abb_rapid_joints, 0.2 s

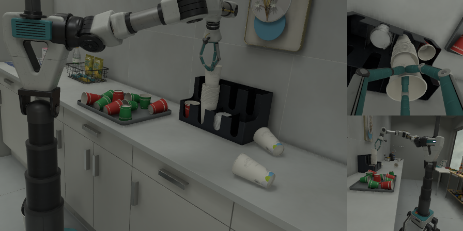R joints 42 117 -48 87 -68 71 123, 357 -691 1212, 28 -8 -96, 80 57 19, 0, tips 0 -6 198, 6 3 198, -6 3 199. Torso joints 473. Base. Camera -1255 -539 1486, 95 0 -31, 3 -100 8
MoveAbsJ [42.2,117.5,-48.4,87.4,-68.3,70.9,122.6], vmax, fine, tool0;
g_MoveTo 0.5;
Set_thumb [0.0,-6.3,198.4];
Set_index [6.2,2.6,198.4];
Set_middle [-5.9,3.5,198.9];
Set_torso [473.1];
Set_base [0.0,0.0,0.0];

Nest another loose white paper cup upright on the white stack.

MoveAbsJ [43.4,116.5,-54.2,89.3,-69.4,65.7,123.0], vmax, fine, tool0;
g_MoveTo 0.0;
Set_thumb [0.0,-4.0,197.6];
Set_index [3.4,2.2,198.1];
Set_middle [-2.0,1.3,197.2];
Set_base [-0.1,0.0,0.0];
